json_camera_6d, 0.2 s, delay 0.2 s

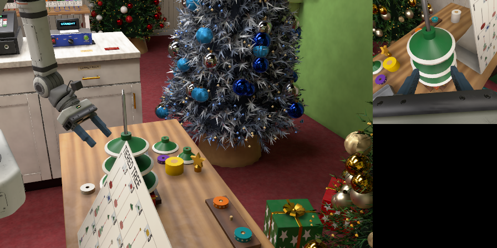R -259 40 1142, 69 72 -4, -44 38 -81, 64. Camera 1429, 0 -91 -41
{"arm": {"position": [-0.259, 0.040, 1.142], "rotation": [0.571, -0.581, -0.580, -0.443, 0.376, -0.814], "gripper": 0.064}}

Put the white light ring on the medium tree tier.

{"arm": {"position": [-0.300, 0.113, 1.185], "rotation": [0.574, -0.578, -0.580, -0.443, 0.376, -0.814], "gripper": 0.064}}
